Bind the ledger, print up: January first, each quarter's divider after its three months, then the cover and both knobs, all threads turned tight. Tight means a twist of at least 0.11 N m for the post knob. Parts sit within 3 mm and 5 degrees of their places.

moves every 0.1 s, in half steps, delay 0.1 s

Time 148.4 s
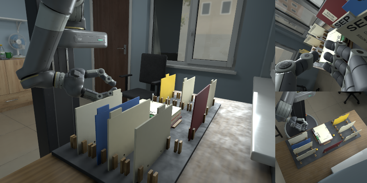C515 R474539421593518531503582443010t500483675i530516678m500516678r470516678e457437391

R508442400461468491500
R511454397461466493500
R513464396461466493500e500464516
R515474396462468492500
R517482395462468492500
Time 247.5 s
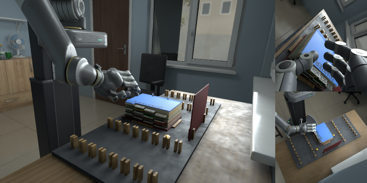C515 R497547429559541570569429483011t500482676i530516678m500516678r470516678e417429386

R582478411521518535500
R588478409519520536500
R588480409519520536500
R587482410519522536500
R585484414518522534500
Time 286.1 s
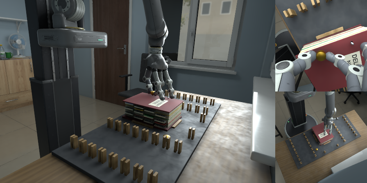C515 R521554459500600500546500411020t500477676i530598675m500520678r470602674e488393471

R500500500499608498500
R498500501499608498500
R498500501500608500500
R500500500500608500500
R500500500500608500500
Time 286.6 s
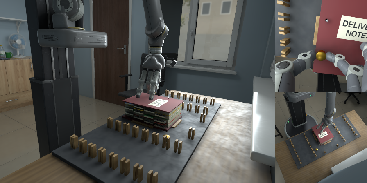C515 R521554459500600500437500422020t500477676i530598675m500520678r470602674e490395485

R498500501500606500500
R498500501500606500500
R500500500500608500500
R500500500498608501500
R498500501498608501500
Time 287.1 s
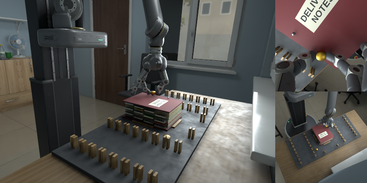C515 R521554459500600500401500515020t500477676i530598675m500520678r470602674e491400500

R498500501500608500500
R500500500500608500500
R500500500500598500500
R498500501500580500500e500534550
R498500501500554500500e500536550
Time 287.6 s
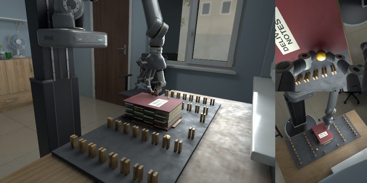C515 R521554459500600500459500591020t500477676i530598675m500520678r470602674e492409515

R500500500500524500500
R500500500500506500500
hold
hold
R500500500500496500500t500505498m500493498r500503498
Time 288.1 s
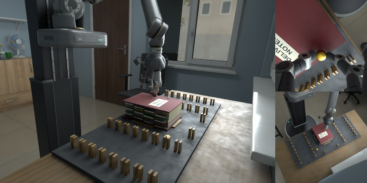C515 R521554459500600500476500597020t500477676i530598675m500520678r470602674e492412518

R501500502500494500500t500501500m500499500r500501500
R501498502500492500500t500499500m500501500
R500500500500484500500t500497500m500503500r500501499
R500500500500460500500t500497500m500503500
R500500500500436500500
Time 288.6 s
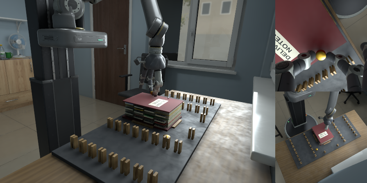C515 R521554459500600500464500593024t500475676i530598675m500522678r470602674e492410516

R499500498500414500500i500505497r500502499
R499500498500398500500i500515491r500513492
R499500498500390500500i500516490r500515490
R499498498500386500500i500516489r500510493
R500498500500386500500i500513490r500506495
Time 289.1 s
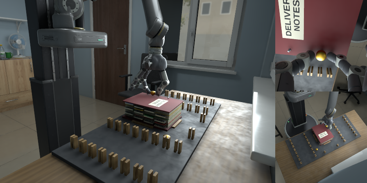C515 R521554459500600500408500539028t500473676i530610669m500524678r470612668e492404507

R500500500500386500500i500510492r500506495
R500500500500386500500r500507494
R500500500500386500500i500503497r500507494
R500498500500386500500
R500498500501386502500i500501499r500503497
